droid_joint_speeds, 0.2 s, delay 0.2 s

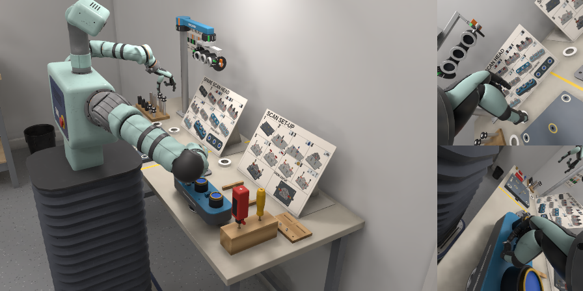R joints 34 72 -66 125 80 -41 -8, 305 -182 885, 0 0 -100, 26 96 0, 0, tips 15 29 90, 16 47 91, 5 36 58. L joints 48 88 -42 126 86 -76 74, 442 299 1090, 0 1 -100, -100 9 0, 40, tips 13 -3 105, 13 -75 105, 6 -37 62. Torso joints 330. Base. Camera -284 -1411 1746, 45 77 -46, 86 -50 1

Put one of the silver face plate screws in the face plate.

[-0.02, 0.00, 0.01, 0.04, -0.06, -0.01, 0.06, 0.99, 0.000, 0.000, 0.000, 0.000, 0.000, 0.000, 0.000, 0.000, 0.000, 0.00, 0.00, 0.00, 0.00, 0.00, 0.00, 0.00, 0.51, 0.000, 0.000, 0.000, 0.000, 0.000, 0.000, 0.000, 0.000, 0.000, 0.000, 0.000, 0.000, 0.00]
